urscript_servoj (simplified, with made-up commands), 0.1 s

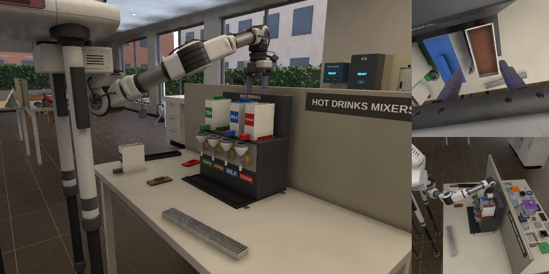R joints 59 112 -81 68 108 -105 12, 785 -218 1187, 1 0 -100, 2 -100 0, 70. Torso joints 680. Base. Camera -71 -1013 1246, 59 78 -21, 80 -60 0
servoj([1.0270, 1.9614, -1.4210, 1.1872, 1.8874, -1.8354, 0.2163])
rq_move(93)
set_torso([0.680])
set_base([0.000, 0.000, 0.0000])

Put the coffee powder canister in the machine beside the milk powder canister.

servoj([1.1190, 1.9852, -1.3441, 1.4095, 1.9504, -1.8071, 0.3271])
rq_move(70)
set_base([0.000, 0.000, -0.0001])
